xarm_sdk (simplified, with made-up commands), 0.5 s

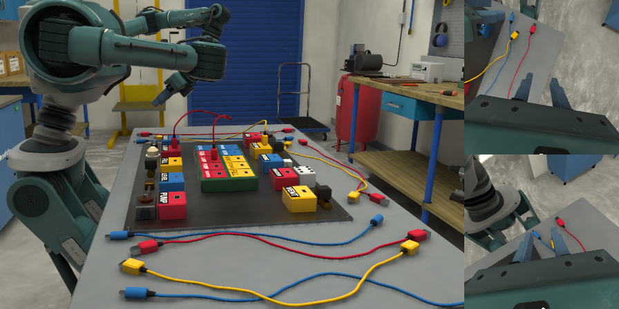R 236 136 133, -70 28 -66, 37 93 0, 36. L 364 314 214, -41 -7 -91, -17 99 0, 36. Base. Camera 274 -1201 336, 14 95 -27, 99 -14 0
right.set_servo_cartesian([235.7, 135.8, 132.6, -179.9, -49.0, 158.3])
right.set_gripper_position(278)
left.set_servo_cartesian([364.3, 314.3, 213.9, -179.8, -24.5, -170.5])
left.set_gripper_position(278)
base.move(0.0, 0.0, 0.0)

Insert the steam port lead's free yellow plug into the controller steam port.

right.set_servo_cartesian([232.3, 166.2, 59.4, -180.5, -58.5, 174.9])
left.set_servo_cartesian([331.6, 398.4, 202.7, -180.2, -35.1, -165.3])
base.move(-0.1, 0.0, 0.0)
